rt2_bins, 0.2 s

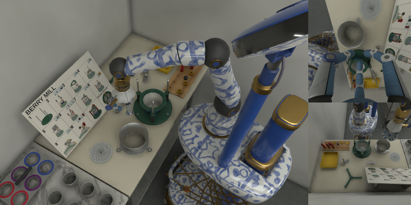R 371 294 238, 0 0 -100, 93 -37 0, 28, tips 0 -23 146, 19 10 146, -19 11 146. Base. Camera -153 718 1222, 38 -44 -82, -75 -66 1

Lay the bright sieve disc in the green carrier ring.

0 128 128 128 128 128 128 200 128 128 128 128 128 128 128 128 128 126 134 128
